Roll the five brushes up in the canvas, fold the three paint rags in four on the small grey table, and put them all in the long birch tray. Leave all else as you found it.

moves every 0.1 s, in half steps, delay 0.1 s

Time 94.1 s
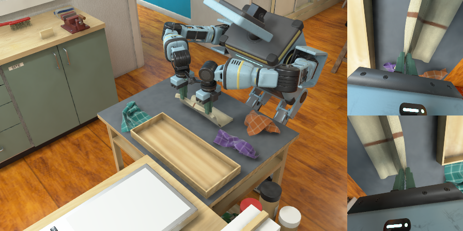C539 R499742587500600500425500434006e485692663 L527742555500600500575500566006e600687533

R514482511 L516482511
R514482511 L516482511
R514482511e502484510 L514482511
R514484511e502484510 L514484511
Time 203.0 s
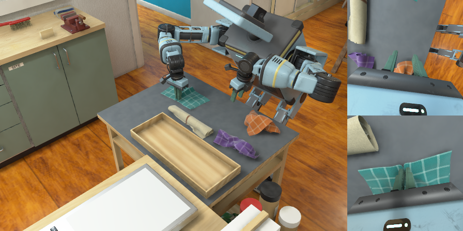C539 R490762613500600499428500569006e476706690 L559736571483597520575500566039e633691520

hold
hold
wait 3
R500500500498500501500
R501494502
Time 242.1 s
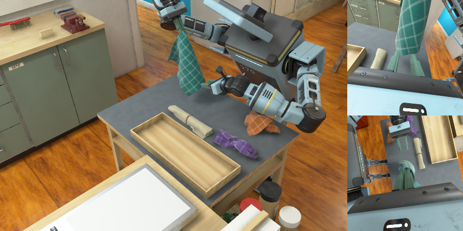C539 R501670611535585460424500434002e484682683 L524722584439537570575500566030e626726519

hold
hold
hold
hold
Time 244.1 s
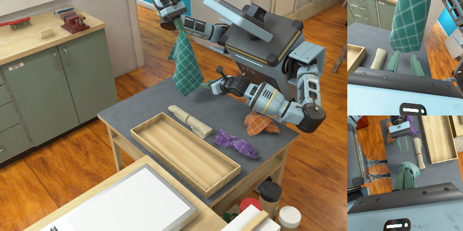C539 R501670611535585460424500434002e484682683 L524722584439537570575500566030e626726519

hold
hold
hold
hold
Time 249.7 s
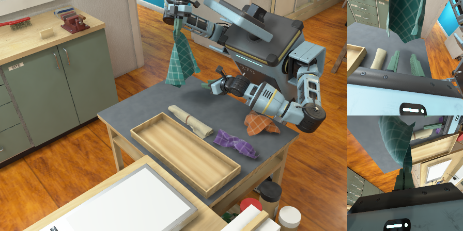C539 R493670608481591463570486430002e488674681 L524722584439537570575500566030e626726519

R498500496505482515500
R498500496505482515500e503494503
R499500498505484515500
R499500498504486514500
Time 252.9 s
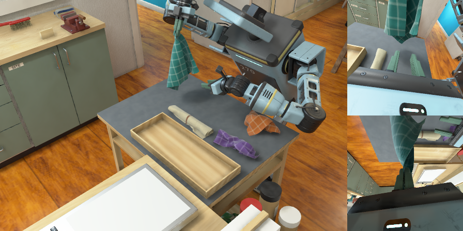C539 R493670607473589463584503446002e488673681 L524722584439537570575500566030e626726519

hold
hold
hold
hold
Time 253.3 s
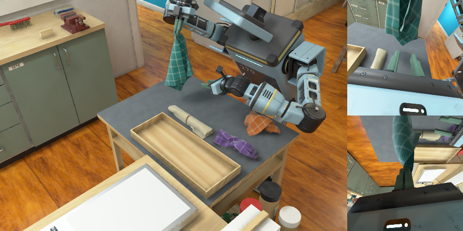C539 R493670607473589463584503446002e488673681 L524722584439537570575500566030e626726519

hold
hold
hold
hold
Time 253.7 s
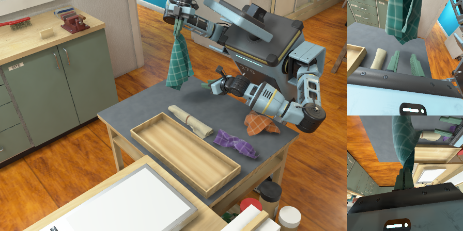C539 R493670607473589463584503446002e488673681 L524722584439537570575500566030e626726519

hold
hold
hold
hold
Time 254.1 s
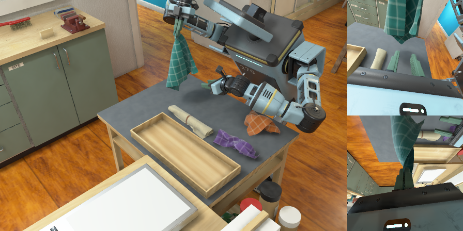C539 R493670607473589463584503446002e488673681 L524722584439537570575500566030e626726519

hold
hold
hold
hold
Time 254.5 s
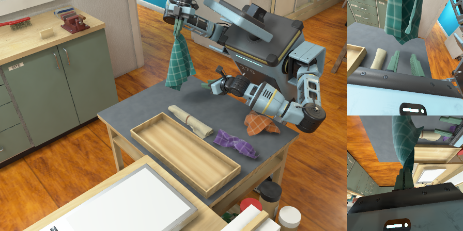C539 R493670607473589463584503446002e488673681 L524722584439537570575500566030e626726519

hold
hold
hold
hold
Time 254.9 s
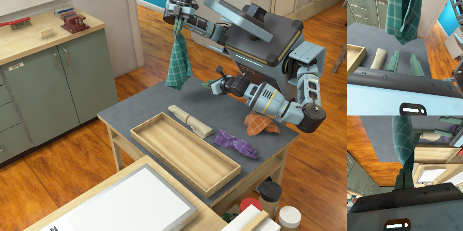C539 R493670607473589463584503446002e488673681 L524722584439537570575500566030e626726519

hold
hold
hold
hold
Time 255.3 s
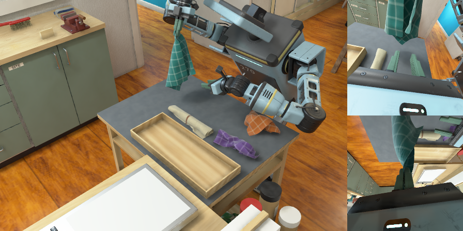C539 R493670607473589463584503446002e488673681 L524722584439537570575500566030e626726519

hold
hold
hold
hold
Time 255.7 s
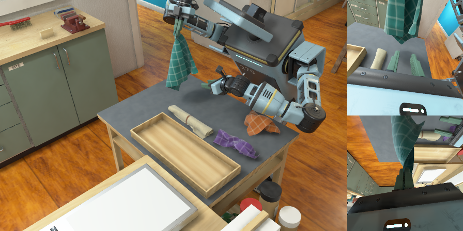C539 R493670607473589463584503446002e488673681 L524722584439537570575500566030e626726519

hold
hold
hold
hold
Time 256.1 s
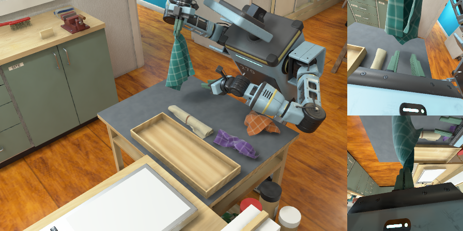C539 R493670607473589463584503446002e488673681 L524722584439537570575500566030e626726519

hold
hold
hold
hold
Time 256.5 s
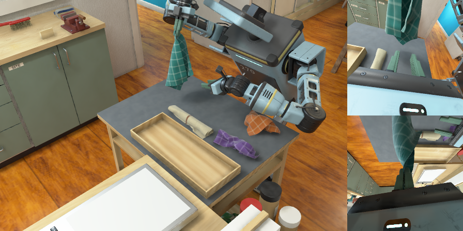C539 R493670607473589463584503446002e488673681 L524722584439537570575500566030e626726519

hold
hold
hold
hold
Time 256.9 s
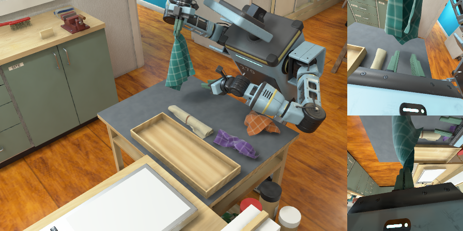C539 R493670607473589463584503446002e488673681 L524722584439537570575500566030e626726519

hold
hold
hold
hold
L498494505501500502500
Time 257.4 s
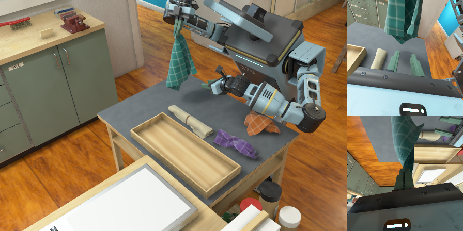C539 R493670607473589463584503446002e488673681 L524722584439537570575500566030e626726519

L496490511503498503503
L496484515503498503500
L495482518504496505500
L494478520504496505500
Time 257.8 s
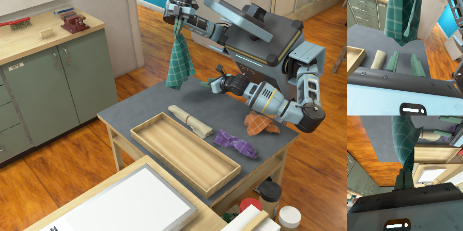C539 R493670607473589463584503446002e488673681 L524720586438535570574500567033e625725519

L492478521506496504500
L493476523507494506500
L493478523507494506503
L494478522504496505500
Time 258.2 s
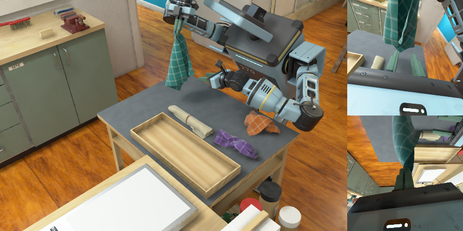C539 R493670607473589463584503446002e488673681 L522716590434530569572500569033e623724519

L495480518504496505500
L496484515504496505500
L497490512503498503500
L499494507
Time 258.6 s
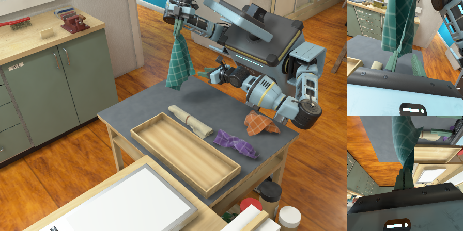C539 R493670607473589463584503446002e488673681 L521711594431525567570500572036e621721519

hold
hold
hold
hold
hold
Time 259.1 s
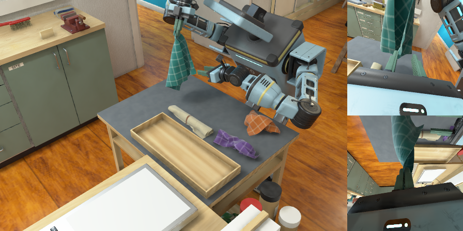C539 R493670607473589463584503446002e488673681 L520711595430524568570500572036e620721519

hold
hold
hold
hold
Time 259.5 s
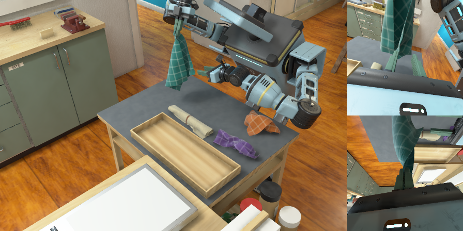C539 R493670607473589463584503446002e488673681 L520711595430524568570500572036e620721519

hold
hold
hold
hold
hold
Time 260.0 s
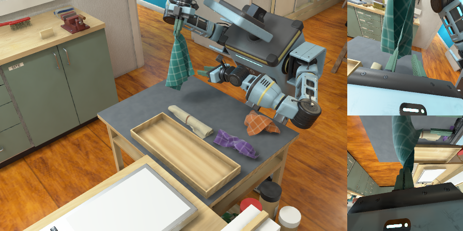C539 R493670607473589463584503446002e488673681 L520711595430524568570500572036e620721519

hold
hold
hold
hold
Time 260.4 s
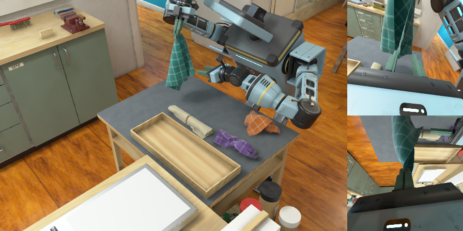C539 R493670607473589463584503446002e488673681 L520711595430524568570500572036e620721519

hold
hold
hold
hold
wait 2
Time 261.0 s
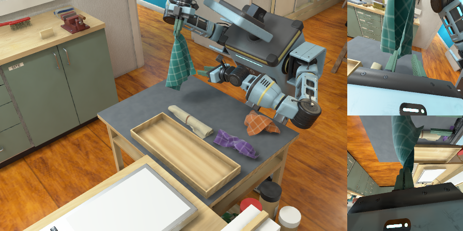C539 R493670607473589463584503446002e488673681 L520711595430524568570500572036e620721519

hold
hold
hold
hold
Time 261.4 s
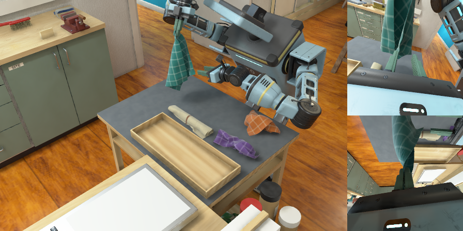C539 R493670607473589463584503446002e488673681 L520711595430524568570500572036e620721519

hold
hold
hold
hold
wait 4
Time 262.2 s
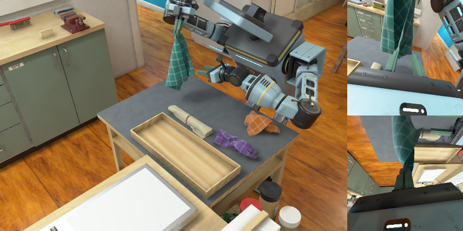C539 R493670607473589463584503446002e488673681 L520711595430524568570500572036e620721519

hold
hold
hold
hold
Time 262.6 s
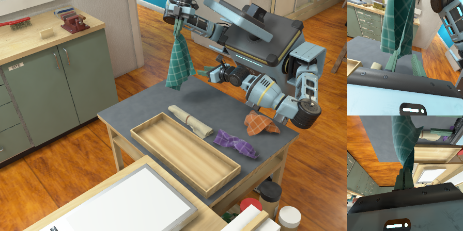C539 R493670607473589463584503446002e488673681 L520711595430524568570500572036e620721519

hold
hold
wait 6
L488500498495502493500
L478502499488506488500
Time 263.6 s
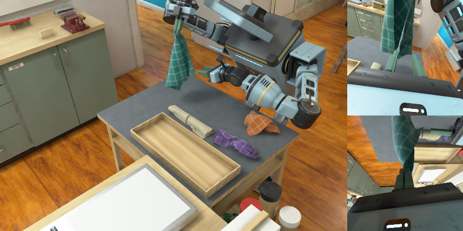C539 R493670607473589463584503446002e488673681 L520711595431525568570500572036e620721519

L472502501485508485500
L473502503485506487497e461464515
L476506510491502493500e467474514
R500500500 L479508518e474492511
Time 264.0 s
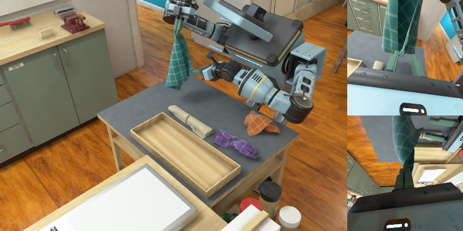C539 R493670607473589463584503446002e488673681 L514711595437538567573500568033e613716522

L479514522e476500510
L479512522500500500497
L483512521
L487510516
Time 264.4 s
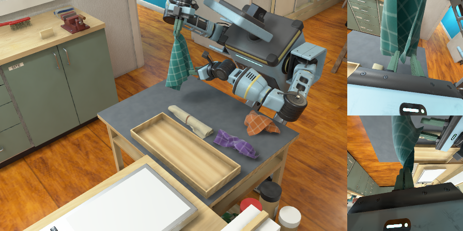C539 R493670607473589463584503446002e488673681 L510714600437539567573500568030e607715524

hold
L499502503
hold
L500500500
L500500500500500500497
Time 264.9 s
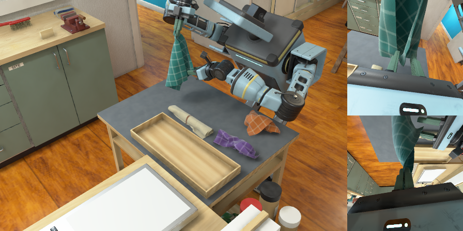C539 R493670607473589463584503446002e488673681 L509715602437539567573500569030e605715525

hold
L500500500500500500497
hold
L500500500500500500497
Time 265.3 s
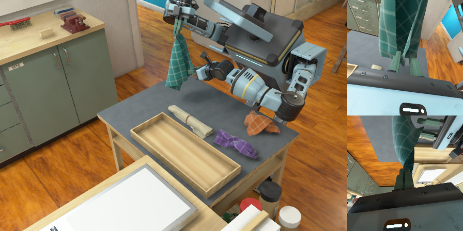C539 R493670607473589463584503446002e488673681 L508715602437539567573500569024e605715525

hold
L500500500500500500497
hold
L500500500500500500497
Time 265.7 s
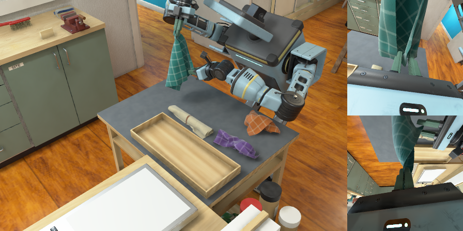C539 R493670607473589463584503446002e488673681 L508715602437539567573500569018e605715525

hold
L500500500500500500497
hold
L500500500500500500497
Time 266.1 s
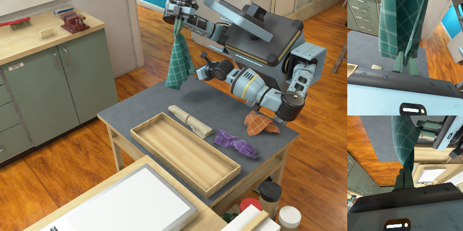C539 R493670607473589463584503446002e488673681 L508715602437539567573500569012e605715525

hold
L500500500500500500497
hold
hold
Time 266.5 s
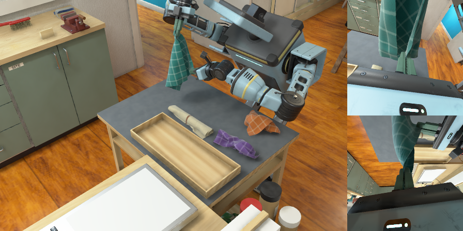C539 R493670607473589463584503446002e488673681 L508715602437539567573500569002e605715525

hold
hold
hold
hold
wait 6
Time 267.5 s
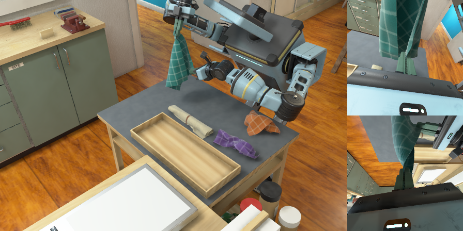C539 R493670607473589463584503446002e488673681 L508715602437539567573500569002e605715525

hold
hold
hold
R499502503501506497500 L503498497497500497500
R500502504499512494500 L508496494496500495500
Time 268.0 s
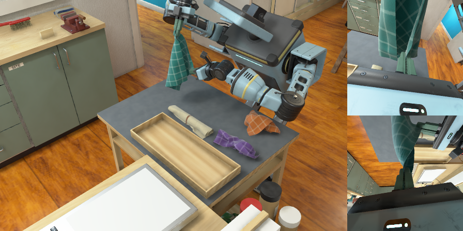C539 R493670607473589463583502444002e488673681 L509715601437540567573500568002e605714525

R499502507500518489500 L511492491493500494500
R498504510501522487500 L512492488491502493500
R498506512501526487500 L514490487490502491500
R498506512501528487500e506490508 L514492487489500490500
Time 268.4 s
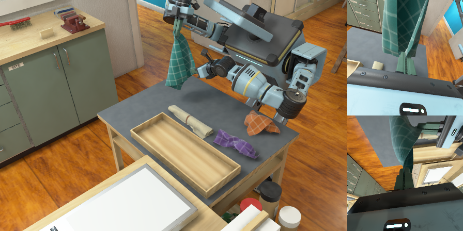C539 R492671609475591467575496434002e488673681 L511713599440546565573500568002e606711525

R498504512500526485500e507486512 L514490487490500491500
R500504511500526485500e505490511 L514490487490500491500
R500506509501526487500e503492507 L512490488490500491500
R500506509501524487500e502494506 L512492488490500491500
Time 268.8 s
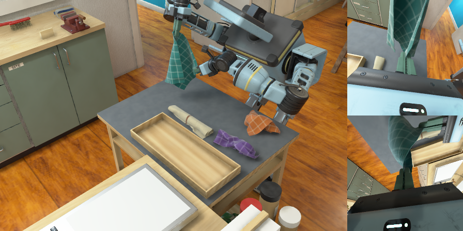C539 R492672611479594472557489419002e490671683 L514711597443556561573500568002e607705525

R500506509501522487500e501498506 L513492490492502492500
R500506509502522488500e502496504 L511490491492502492500
R500506509502524488500e501498508 L510490489490500491500
R500508509501524487500e501498508 L510490489490500491500
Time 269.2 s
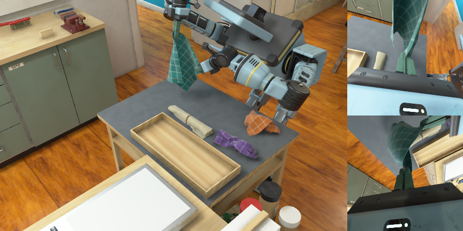C539 R492673613483596476543485411002e490671684 L517709595447562558574500567002e607702525

R501506508499522487500 L511488491492500492500
R501506508499522487500 L511490491492500492500
R501508508501524487500 L511488491491500493500
R499508507501524487500 L509490492490500491500
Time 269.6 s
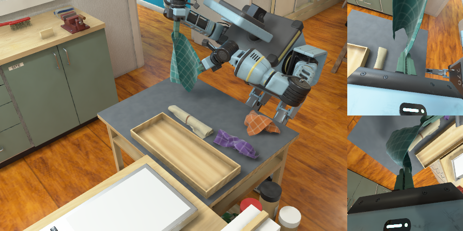C539 R492675615489597478526482405002e490671686 L519707592451569554574500568002e608697526

R501508506502522488500 L509488492490502491500
R501508508502522488500 L509490492492502492500
R501508508501524487500e498500512 L509488492492500492500
R501508508501524487500 L509488492491500493500
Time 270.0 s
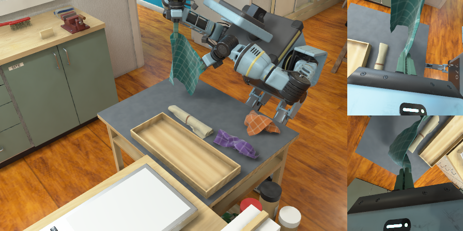C539 R492677616494598481507481402002e489672686 L522704591456575549574500567002e607693528

R501508508499522487500 L509488492491500493500
R501510508501522487500 L510488489490500491500
R501510506501524487500 L509488490490500491500
R502510506502524488500 L509486492492500492500
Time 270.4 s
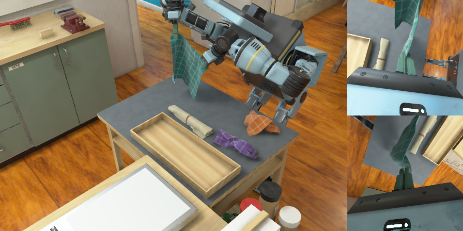C539 R493679618501598481488482402002e488672689 L524701589460581544574500567002e607689529

R503510507502522488500 L509488492492502492500
R503510507501522487500 L509486492491502493500
R502512506501524487500 L508486492490500491500
R502512506499522487500 L508486492490500491500
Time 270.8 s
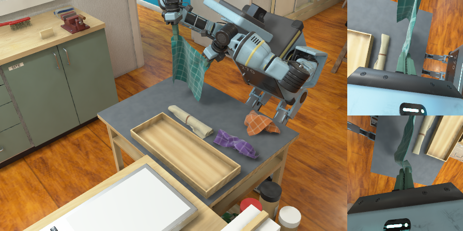C539 R493681619507598481469484406002e487674691 L526699587465585539575500566002e606685531

R503510507499522487500e497504519 L508486492492500491500
R503510507501524487500 L509486492492500492500
R505510507501524487500 L509484492491500493500
R504514505501524487500 L508484492490500491500
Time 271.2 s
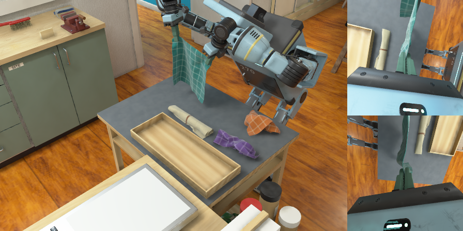C539 R494683621513597480452488413002e486676694 L528695585471590533575500566002e604680534

R505514507501526487500 L506482493490502491500
R505514507500528485500 L506482493490502491500
R505514507500526485500 L508482492490500491500
R504514505501524487500 L508484494490500491500
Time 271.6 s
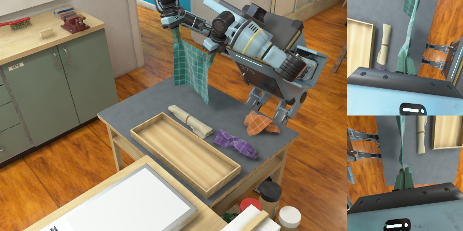C539 R495686622519595477435494424002e485678698 L529691584477594526575500566002e603676538

R503512503502520488500 L507486495491500493500
R503508503500516491500 L505488496493500494500
R501504502500508496500 L503494497
hold
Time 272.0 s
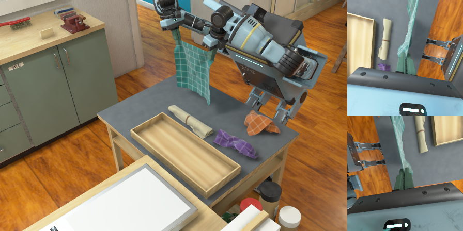C539 R496689623523594474425500434002e484681701 L531689583482596521575500566002e601672541

R500500500
Re504492505
hold
hold
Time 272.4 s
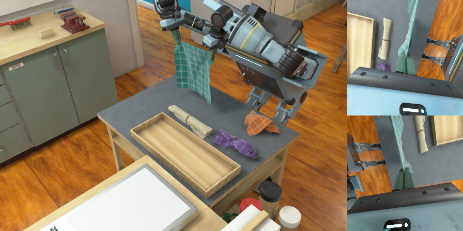C539 R496689623523594474425500434002e484680701 L531689582482596521575500566002e601672542

hold
hold
hold
hold
hold
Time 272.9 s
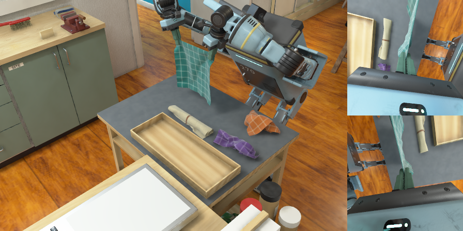C539 R496689623523594474425500434002e484680702 L531689583482596521575500566002e601672542

B501499500
B502497500
B503496500
B503495500
B504494500
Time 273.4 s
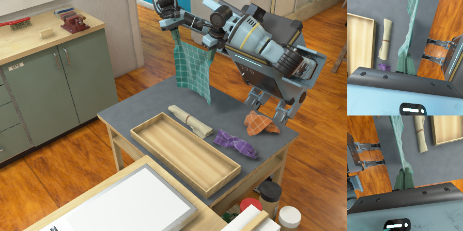C539 R494689623523594474425500434002e483680702 L529689583482596521575500566002e600672542

B504493500
B505493500
B506492500
B506492500
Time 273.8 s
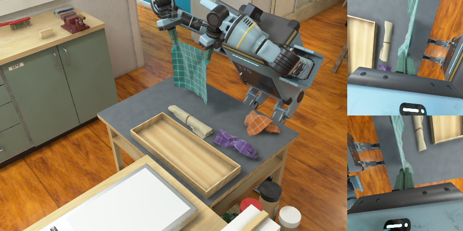C539 R491689624523594474425500434002e480680703 L526689584482596521575500566002e597672543

B506492500
B506492500
B505492500
B505492500
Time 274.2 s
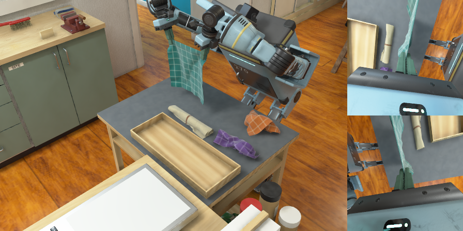C539 R487689625523594474425500434002e475680704 L522689585482596521575500566002e592672544

B505493500
B504494500
B503495500
B503495500
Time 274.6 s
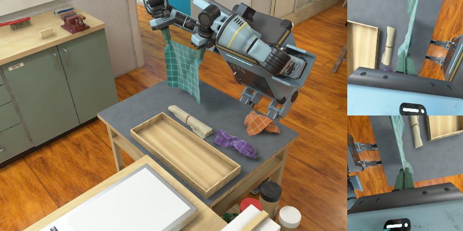C539 R483689626523594474425500434002e472680705 L518689586482596521575500566002e589672545

hold
B501498500
hold
hold
